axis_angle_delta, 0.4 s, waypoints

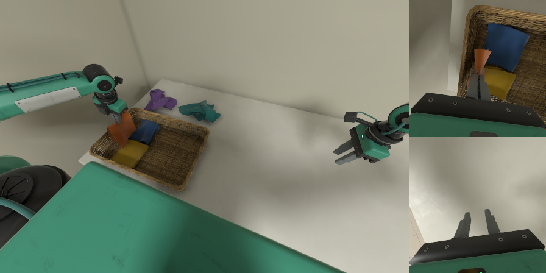R 544 -308 172, 1 14 -99, 100 1 1, 32. L 406 559 152, -1 20 -98, 4 -98 -20, 3. Base. Head 22 52. Camera 123 29 622, 57 23 -79, 38 -93 0

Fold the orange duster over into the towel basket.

right position: 0.0 0.0 0.0; rotation: 1.00 0.05 -0.01 0.1
left position: -0.1 -3.3 -4.4; rotation: 1.00 -0.04 -0.06 7.6; gripper: 0.5
base: 0.0 0.0 0.0
